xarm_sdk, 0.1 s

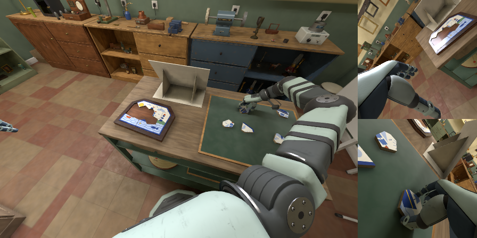R 430 -579 24, 0 0 -100, 69 72 0, 33, tips 13 8 105, 13 70 105, 5 37 58, -8 34 52. L 424 376 275, 1 0 -100, -87 50 -1, 81, tips 13 10 103, 18 -89 104, 3 -90 105, -11 -90 102. Base. Head -21 53. Camera 121 -28 565, 56 -22 -80, -37 -93 0
right.set_servo_cartesian([429.6, -579.4, 23.7, -180.0, -0.1, 136.2])
right.set_gripper_position(346)
right.move_thumb(12.8, 8.0, 104.6)
right.move_index(13.0, 70.1, 105.4)
right.move_middle(5.4, 36.7, 57.8)
right.move_ring(-8.4, 33.9, 52.0)
left.set_servo_cartesian([423.6, 376.1, 274.7, -179.6, 0.2, -119.9])
left.set_gripper_position(850)
left.move_thumb(12.6, 10.3, 103.3)
left.move_index(17.7, -89.0, 104.3)
left.move_middle(3.4, -89.5, 105.3)
left.move_ring(-10.6, -90.1, 102.1)
base.move(0.0, 0.0, 0.0)
head.move(-21.5, 52.7)

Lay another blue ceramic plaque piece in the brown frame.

right.set_servo_cartesian([429.5, -579.3, 23.8, -180.0, -0.1, 136.2])
right.set_gripper_position(190)
right.move_thumb(13.6, 20.0, 103.7)
right.move_index(13.4, 59.3, 104.4)
right.move_middle(5.4, 36.7, 55.3)
right.move_ring(-8.4, 33.9, 51.0)
left.set_servo_cartesian([423.4, 376.3, 274.7, -179.6, 0.2, -119.9])
base.move(0.1, 0.1, 0.0)
